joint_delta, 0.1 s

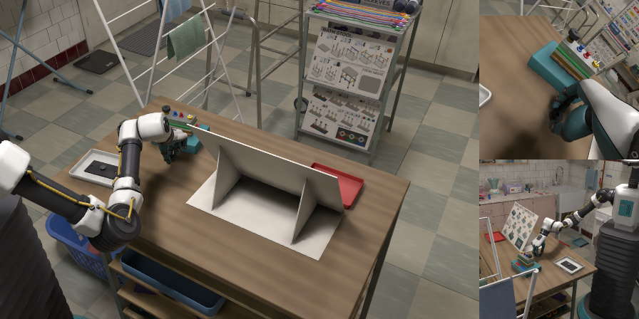R joints 4 43 107 32 -70 19, 468 -426 40, -1 0 -100, 99 -12 -1, 20, tips 15 30 124, 24 64 125, 7 65 125, -10 42 56, -22 41 51. Torso joints 360. Base. Camera -614 -804 993, 75 11 -65, 14 -99 -1

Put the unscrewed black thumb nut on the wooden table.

R504495497494497501485t501511497i499495498m500495498r500500500l501500501 B500500500
